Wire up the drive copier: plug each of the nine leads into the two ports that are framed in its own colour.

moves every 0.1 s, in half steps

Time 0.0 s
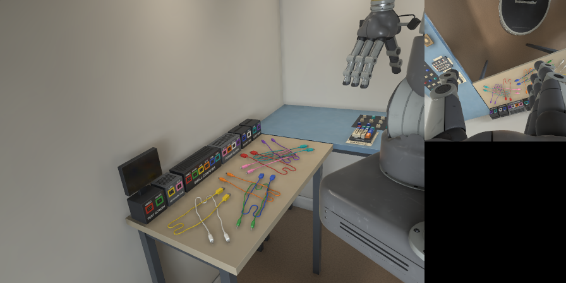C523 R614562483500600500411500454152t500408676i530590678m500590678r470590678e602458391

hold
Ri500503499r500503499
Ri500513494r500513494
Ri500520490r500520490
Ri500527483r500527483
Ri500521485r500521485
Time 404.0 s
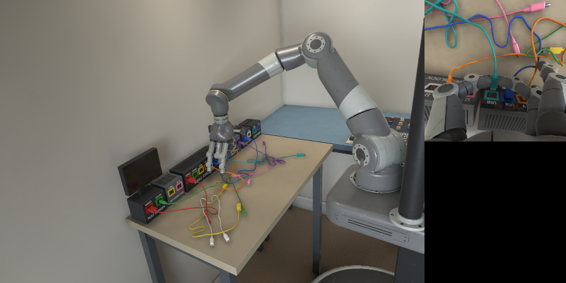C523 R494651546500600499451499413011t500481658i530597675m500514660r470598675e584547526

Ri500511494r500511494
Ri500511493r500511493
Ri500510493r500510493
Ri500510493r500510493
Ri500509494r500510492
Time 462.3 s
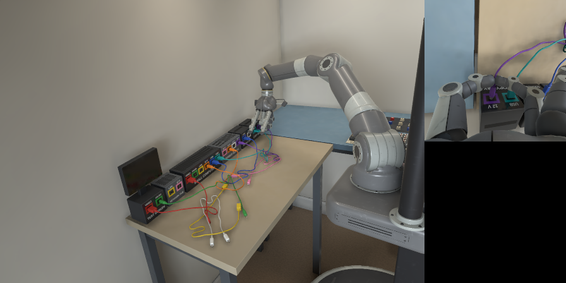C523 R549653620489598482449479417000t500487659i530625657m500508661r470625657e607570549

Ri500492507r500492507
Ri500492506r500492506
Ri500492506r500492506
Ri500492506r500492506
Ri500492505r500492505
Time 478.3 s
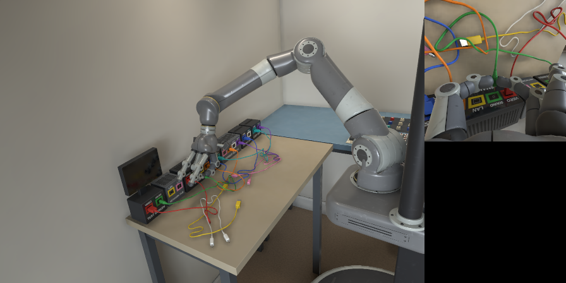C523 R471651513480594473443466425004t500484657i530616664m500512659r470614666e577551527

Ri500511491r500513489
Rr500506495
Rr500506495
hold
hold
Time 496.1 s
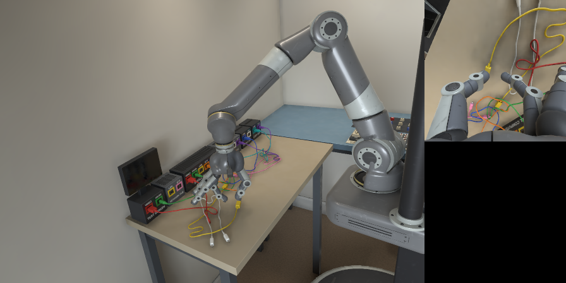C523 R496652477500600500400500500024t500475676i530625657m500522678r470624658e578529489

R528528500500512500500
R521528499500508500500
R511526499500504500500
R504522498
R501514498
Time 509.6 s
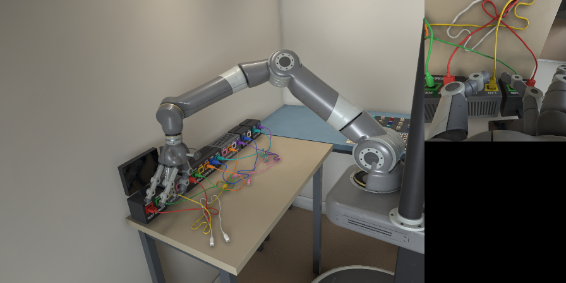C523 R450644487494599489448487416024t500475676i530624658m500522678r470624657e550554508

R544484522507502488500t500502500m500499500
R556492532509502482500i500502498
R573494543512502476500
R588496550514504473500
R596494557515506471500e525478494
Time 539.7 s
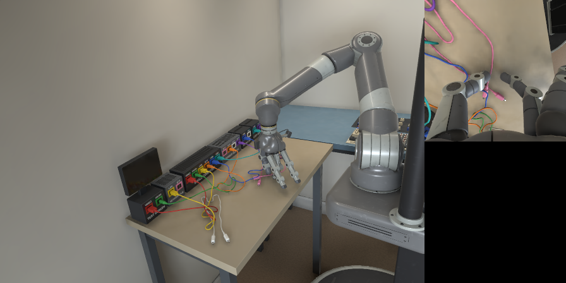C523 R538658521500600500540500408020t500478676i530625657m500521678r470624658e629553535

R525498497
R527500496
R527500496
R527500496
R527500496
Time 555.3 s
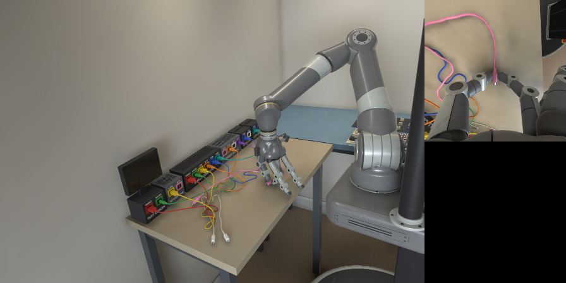C523 R535658510500600501553501415010t500482676i530625657m500515678r470622659e622550534

R501488498t500504498m500493497
R501472498t500513494i500496503m500479490r500499501
R501456498t500522488i500493506m500466480r500495504
R499448502t500525487i500493506m500464478r500492507
R491454498498504499500i500492506m500464479r500492507
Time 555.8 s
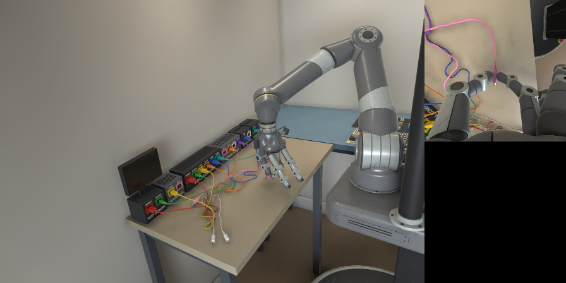C523 R535649509500600500553500415005t500484675i530619662m500512677r470618663e626548530

R481464495498510499500i500492506r500492506
R463480491497518497500i500492506r500494504
R446492487494526498500i500492505r500496503e441498509
R424498483494536498500e420504513
R407500479493544497500
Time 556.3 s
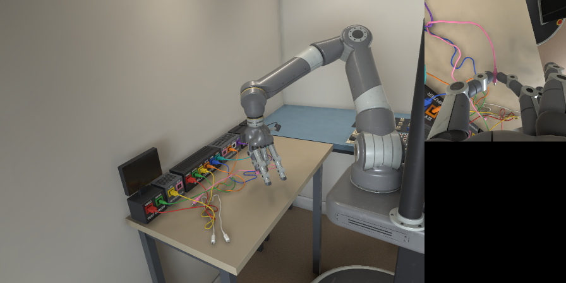C523 R523644506502600496534496406005t500484675i530606671m500512677r470607671e613546531

R393498473491550498500i500494503r500501499
R386496472490552500500i500493504
R386496472490554502500
R386498472489556504500i500495502e415526501
R386496472489554504500e422530498
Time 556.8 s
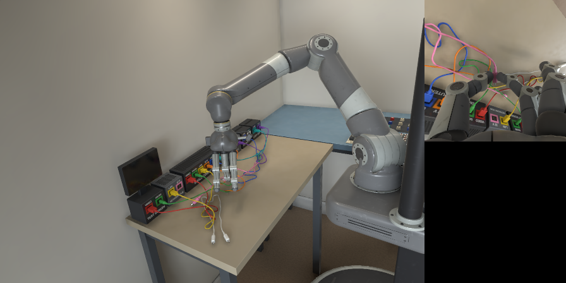C523 R491643498499599486483486402005t500484675i530598675m500512677r470604673e585551531

R389498475491552505500e427528492
R399498475492548507500i500498501e436522490
R412498478492542507500e448520489
R424506493495532506500e453522491
R434514506498522506500e460526496
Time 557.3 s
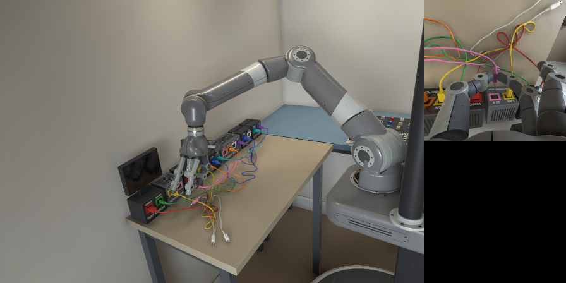C523 R465644493489598482446479419005t500484675i530595676m500512677r470603673e567557527

R452516515
R472516519499502502500
R486510512
R496504505500500503500
hold
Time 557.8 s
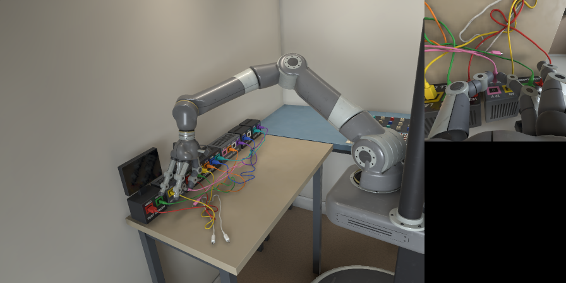C523 R457647496487597481442477421005t500484675i530595676m500512677r470603673e561562527

hold
hold
hold
Ri500515492r500506496
hold
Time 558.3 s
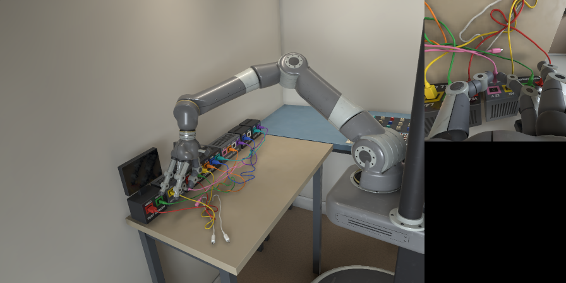C523 R457647496486597482443477421005t500484675i530598675m500512677r470604673e562562527

Ri500515491r500506496
Ri500514490r500506496
Ri500514489r500506496
Ri500513490r500506496
Rr500506496
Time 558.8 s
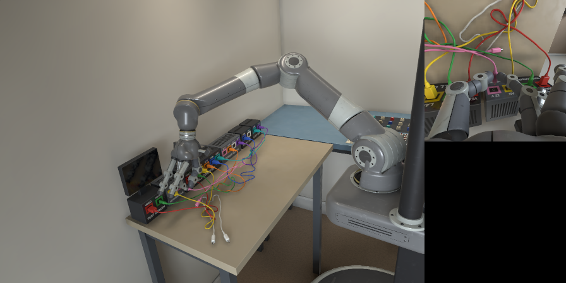C523 R457647496486597482443477421005t500484675i530622659m500512677r470610669e562562527

Rr500506496
hold
hold
R506494499
R510488498
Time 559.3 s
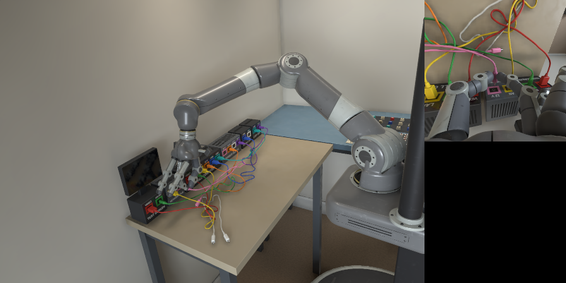C523 R457646496486597482443477421005t500484675i530626656m500512677r470615665e562561527

R513486497
R511490496
R507494498
hold
hold
hold
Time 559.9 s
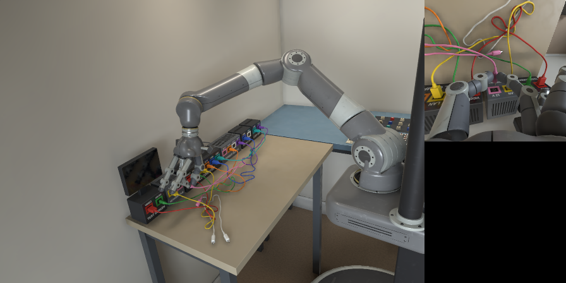C523 R460644495486597482443477421005t500484675i530626656m500512677r470616665e565559527

hold
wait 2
R492504504
R484510507500502500500
R480514509
R481512511
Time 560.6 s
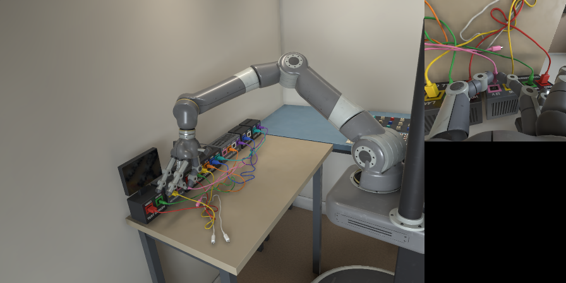C523 R456646497486597482442477422005t500484675i530626656m500512677r470616665e562561527

R484508510
R487504507
R491500505
R492498507
Rr500508493
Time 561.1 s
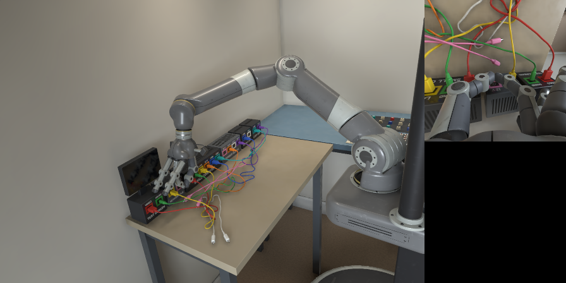C523 R453647499486597482442477422000t500489673i530626656m500505674r470616665e559563527

hold
Rr500508492
Rr500505495
hold
Rr500502499
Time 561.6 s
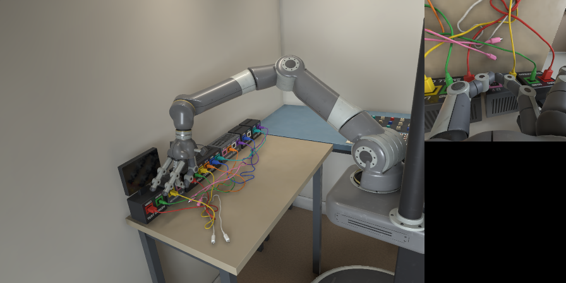C523 R453647499486597482442477422000t500489673i530626656m500505674r470626656e559563527

hold
hold
R511492493t500487503i500499501m500516504r500498502
R521482486m500517504
R529474483501500498500
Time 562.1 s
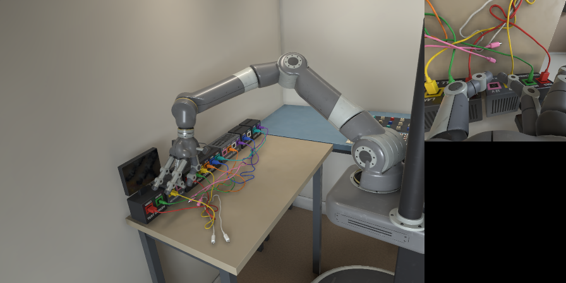C523 R456644497486597482442477422014t500480675i530625656m500517677r470625657e561561526

R532474482503500497500t500493501e522476495
R543474488508500493500t500497500e522470489
R554476497514500488500t500499500m500501500
R557476500516498487500
R554478503517500485500
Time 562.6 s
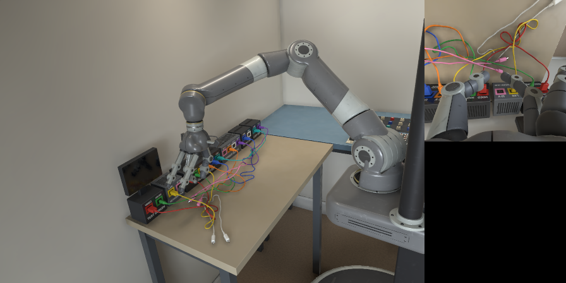C523 R470638495494600493441491420023t500476676i530625657m500522678r470625657e568551522

R546482504516500487500t500501500m500499500
R536488500510500490500
R519494502507500495500
hold
hold
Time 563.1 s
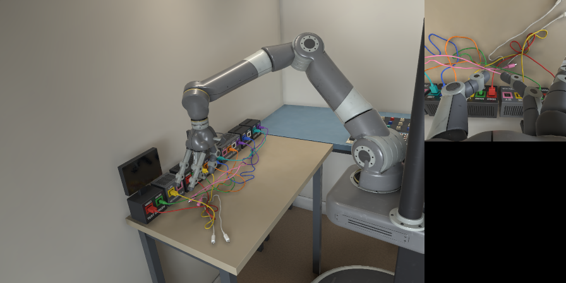C523 R476635496500600500440500420021t500477676i530625657m500521678r470625657e571545517

hold
hold
R506502505500488500500t500502499m500496499
R511504512500474500500t500510496i500497503m500484494r500497503
R518506519500464500500t500503499i500499501m500495498r500499500
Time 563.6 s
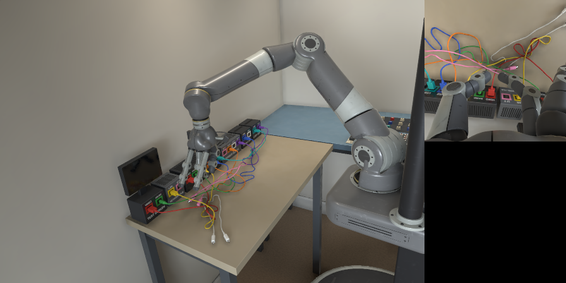C523 R478636498500600500452500412008t500481674i530624658m500512675r470624658e572545518

R522508520498458499500t500511497i500497503m500485494r500497503e521506522
R524508522498454499500t500499501i500501499m500501501r500501499e521508525
R522508523500454500500t500506498i500498502m500491497r500496504e522506520
R524508522500454500500t500494503i500502498m500511505r500502498e522504518
R524508522500454500500e523504516
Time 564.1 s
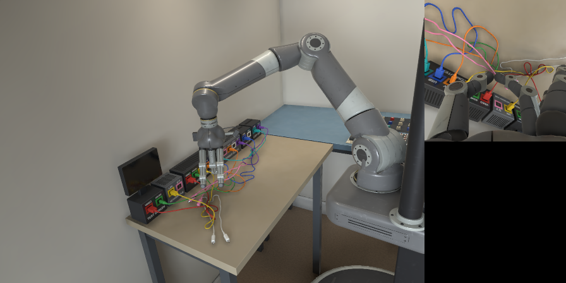C523 R484638504500600499495499400005t500483674i530623658m500511676r470622659e578547523

R524508522500454500500e523506516
R524508522501454498500e522506518
R524508522501454498500t500499500
R522508523500454500500
R524508522500454500500
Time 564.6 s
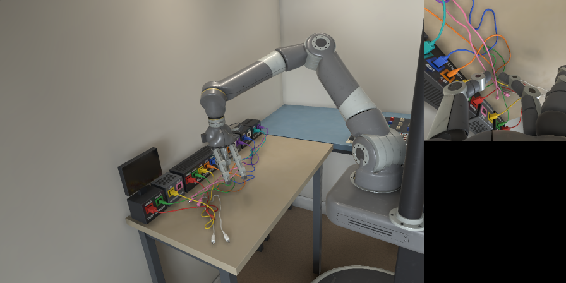C523 R491641510500600500539500408015t500479676i530625657m500518678r470625657e585548528

R524508522500456500500
R517508517500464500500
R513506513500476500500
R507502508501488498500
hold
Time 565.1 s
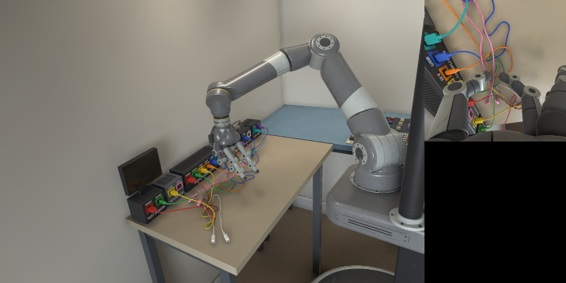C523 R495642514500600500561500421015t500479676i530625657m500518678r470625657e589549530

R498500499500500500500
hold
hold
R500514500500498500500
R502528501500496500500e496516515
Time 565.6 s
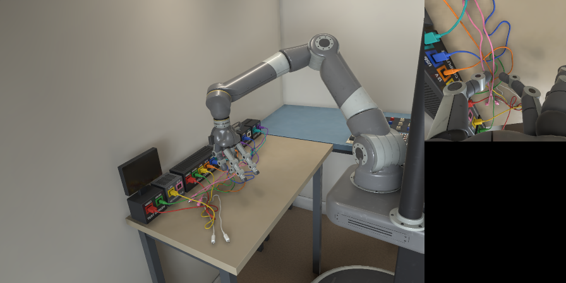C523 R495644514500600500562500421015t500479676i530625657m500518678r470625657e589550531

R502536501500496500500
R502536501500496500500
R500530500
R500524500
R502520501
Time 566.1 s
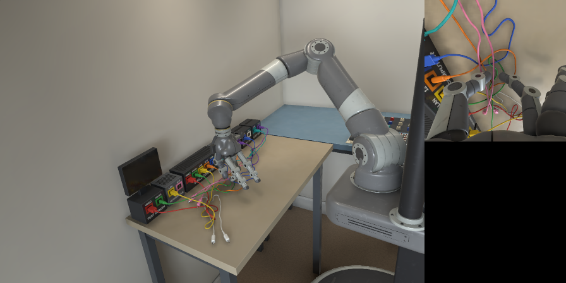C523 R495653514500600500564500423015t500479676i530625657m500518678r470625657e587554534

R502518501
R500510500
hold
hold
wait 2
Rt500505500m500495500
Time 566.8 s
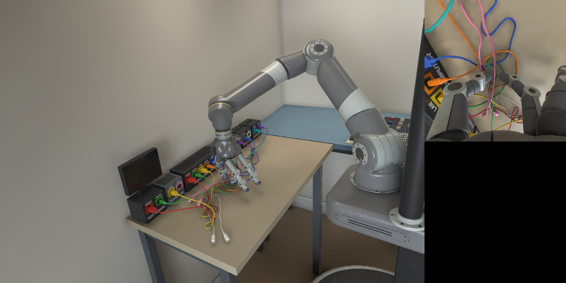C523 R495655514500600500564500423015t500480676i530625657m500518678r470625657e586554534

hold
Rm500495500
Rt500505500m500495500
Rt500505500m500495500
Rm500495500
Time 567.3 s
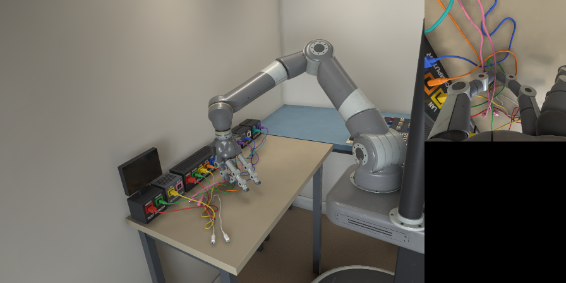C523 R495655514500600500564500423001t500486676i530625657m500511679r470625657e586554535

Rt500505500m500494500
R500498500t500506499m500493499
R502484501t500502499m500497499
R503470500t500509496i500497502m500488494r500497502
R503460500t500514494i500493506m500479490r500493506
R503454500t500518492i500493506m500474487r500492506e513486490
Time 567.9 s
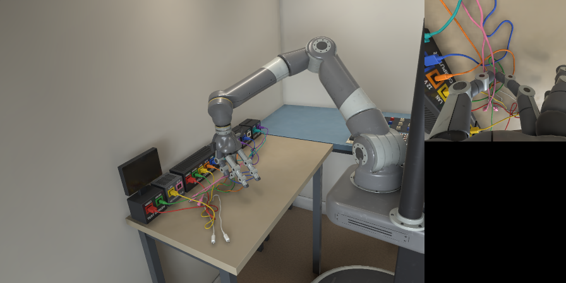C523 R495649514500600500564500423000t500487677i530621659m500509679r470622659e588552533

R503452500i500492506r500492506
R503452500i500492506r500492506
R504452501i500492506r500492505
R507452501i500492505r500492505
R510452500500498500500i500492505r500492505
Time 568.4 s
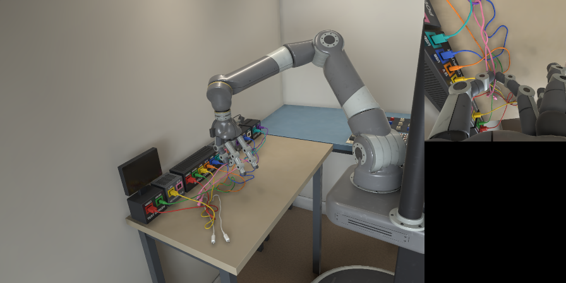C523 R497635514500600500564500423000t500487677i530609669m500509679r470609668e593546529

R514450501i500492505r500492504
R519450502i500492505r500492504e523484488
R519448505500498500500r500493504
R521448506
R522450505500498497500i500499500r500495503
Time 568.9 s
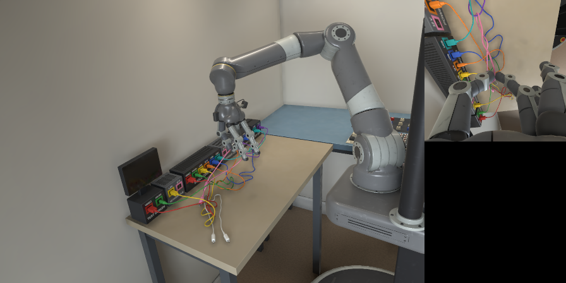C523 R502621515499600500565501424000t500487677i530599675m500509679r470598674e600541524

R519458502
R514468501500498500500i500499500
R507482501i500497501
hold
Ri500497501
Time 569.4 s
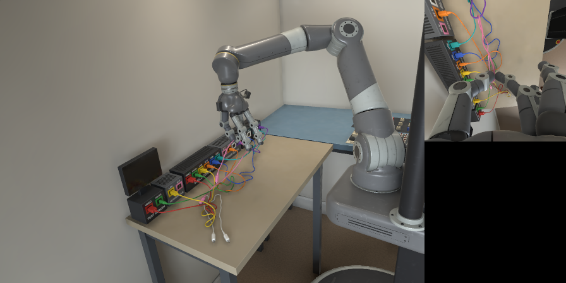C523 R505614515500600500566500425000t500487677i530596676m500509679r470595676e603538521

hold
hold
hold
hold
hold
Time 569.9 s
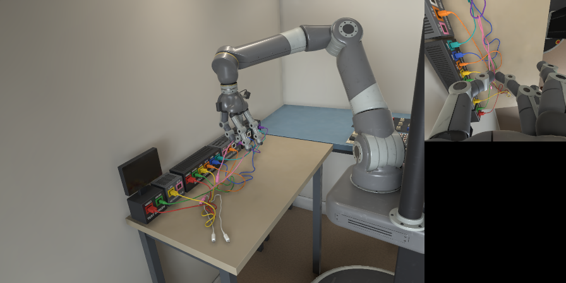C523 R505614515500600500566500425000t500487677i530594676m500509679r470595676e603538521

hold
hold
R518502494500496500500
R537504486500492500500
R558508480500488500500e553500501
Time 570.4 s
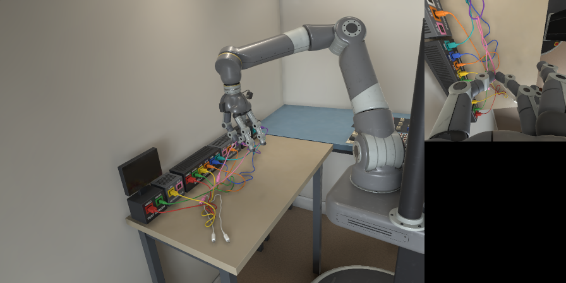C523 R508614514500600500568500427000t500487677i530594676m500509679r470595676e607538521

R570510477500484500500e564504503
R577512475498484499500e572506504
R581514473498484499500e572510504
R577518477500484497500e569516507
R573524487500484497500e564522510
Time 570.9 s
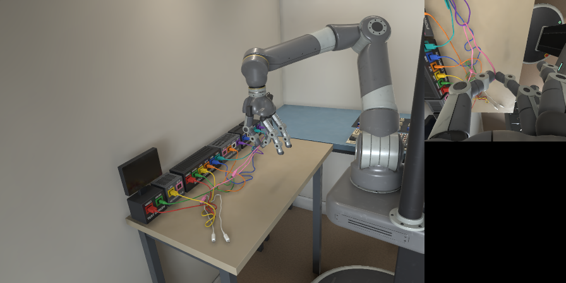C523 R529618507499600500579501439000t500487677i530594676m500509679r470595676e627540522

R560536502498488499500e554524513
R546544519498492499500
R531548528500494497500
R523548532
R519548533500498500500
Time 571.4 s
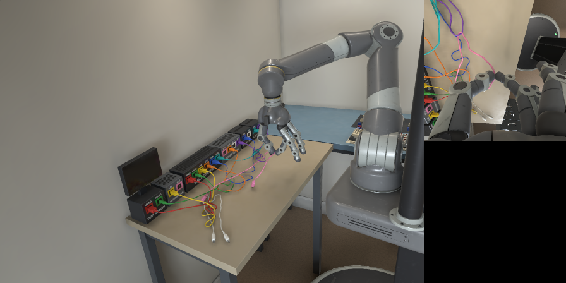C523 R541630512500600500584500445000t500487677i530594676m500509679r470595676e638547525

R519548533500498500500
R519546533
R516544528500498500500
R516542525
R516540525
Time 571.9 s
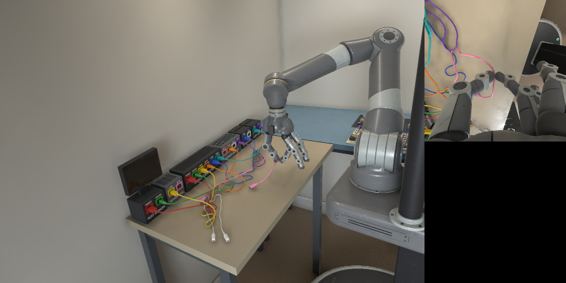C523 R546643521500600499585500447000t500487677i530594676m500509679r470595676e642551529

R511538524
R511536522500498500500
R511536522
R514534521
R511532519
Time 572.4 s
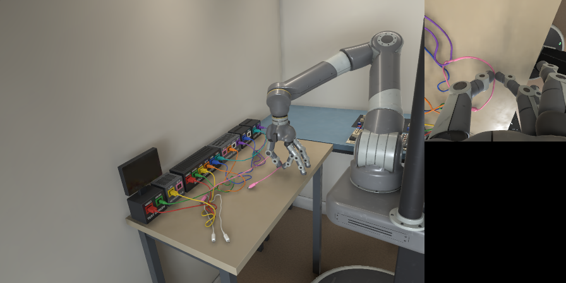C523 R550654527500600499585500447000t500487677i530594676m500509679r470595676e644555531

R507528516
R505514509
R502502504
R500500500
hold
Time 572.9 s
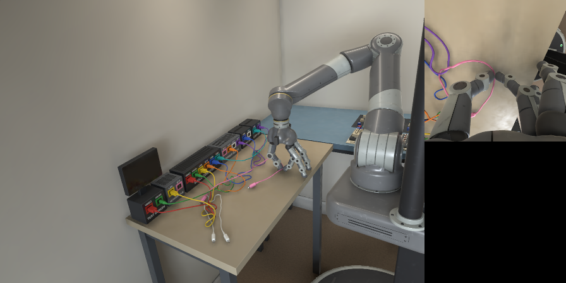C523 R551657529500600499585500447000t500487677i530594676m500509679r470595676e644556532

hold
Rt500515493i500503499m500478489r500503499
Rt500505496i500514493m500491494r500514493
Rt500494498i500521487m500506498r500524485
R500496500t500490499i500523485m500512499r500522485
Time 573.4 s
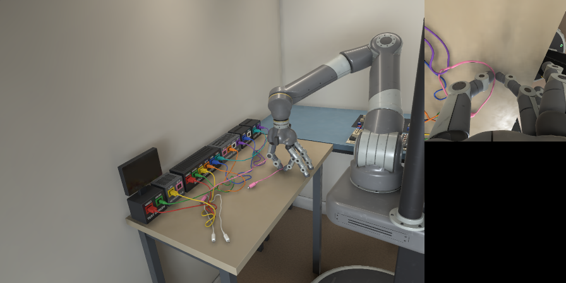C523 R551657529500600499585500447001t500486675i530607670m500510678r470608669e644556532

R500488500t500489500i500518487m500513500r500515489
R498478499t500493501m500508501r500509493
R497474495t500497501
R493474487m500500501e498496496
R484482475m500499500e487496503
